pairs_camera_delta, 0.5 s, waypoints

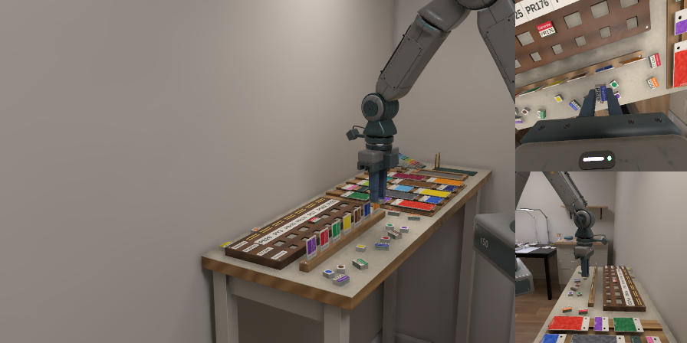R 301 59 1391, 3 97 25, 73 -19 66, 20. Base. Camera 491, -2 -97 -25

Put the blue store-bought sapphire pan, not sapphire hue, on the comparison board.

position x=-148 y=+15 z=-66 rotation rx=-1.7 ry=-57.3 rz=-14.9 grip=-5 | base forward=+0 left=+0 turn_left=+0.0
